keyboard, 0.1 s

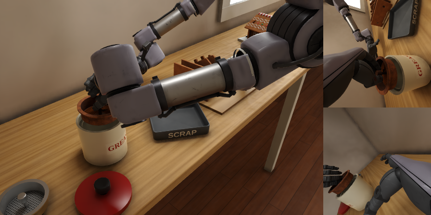R -151 404 691, -6 28 -96, -100 0 6, 96, tips 15 -38 107, 29 132 105, 5 134 106, -19 133 102, -45 125 81. L -152 342 526, -62 75 21, -33 0 -95, 12, tips 15 -33 124, 22 -61 125, 5 -59 125, -11 -55 121, -30 -57 109. Base. Camera 1321, 0 56 83, 100 1 0

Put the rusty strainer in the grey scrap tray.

L> d14 r6 w9 k1 e2 x12 thumb 0 -1 0 index 0 1 0 middle 0 1 0
